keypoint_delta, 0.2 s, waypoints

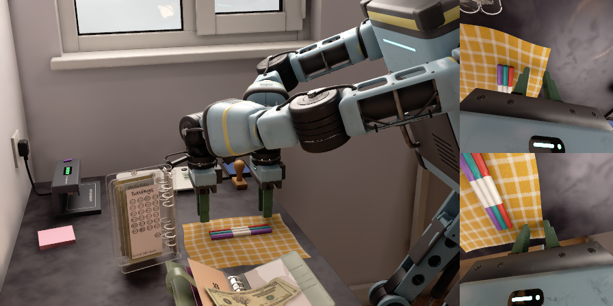R 73 537 1153, 0 100 0, -21 0 98, 28. L -74 530 1119, -1 100 1, -22 -1 98, 28. Base. Camera 561, -1 32 95, 100 2 0

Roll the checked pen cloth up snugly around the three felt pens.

R500500500 L499500499502500502502500502 B500500500
